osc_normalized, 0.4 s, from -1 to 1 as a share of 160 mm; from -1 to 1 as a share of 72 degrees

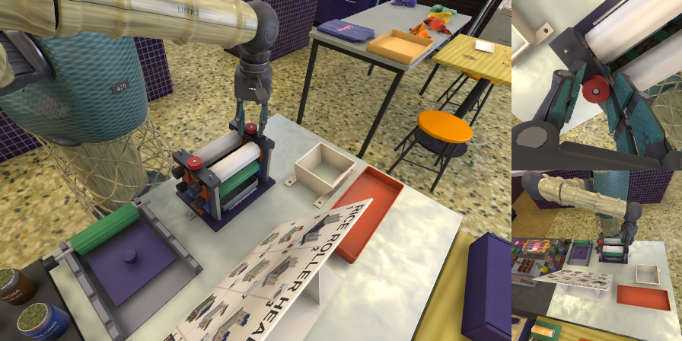R 649 43 1035, 0 0 -100, -90 -44 0, 38. Base. Camera 914 -418 1432, -32 60 -73, 86 51 5

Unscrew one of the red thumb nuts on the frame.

[-0.002, 0.002, 0.004, -0.001, -0.005, -0.640, 0.32, 0.000, 0.000, 0.000]
